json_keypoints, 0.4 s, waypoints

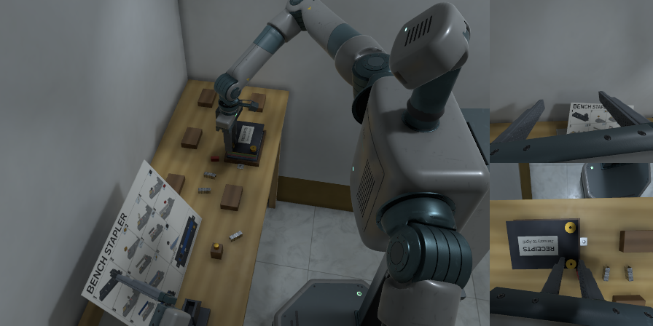R 447 -476 73, 0 0 -100, 33 94 0, 31. L 641 280 386, 82 -49 -30, -35 -83 43, 128. Base. Camera 369 611 1203, 2 -66 -75, -100 -2 -1
{"right": {"points": [447.4, -476.1, 193.1, 438.9, -499.9, 73.1, 455.8, -452.1, 73.2]}, "left": {"points": [542.9, 339.7, 422.0, 615.3, 218.8, 418.2, 666.4, 342.0, 354.1]}, "base": [0.0, 0.0, 0.000]}

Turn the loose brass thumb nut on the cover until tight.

{"right": {"points": [445.4, -476.5, 192.8, 462.2, -495.6, 72.8, 429.8, -456.6, 72.8]}, "left": {"points": [542.6, 339.4, 422.4, 615.0, 218.5, 418.5, 666.2, 341.8, 354.5]}, "base": [0.1, 0.1, 0.000]}
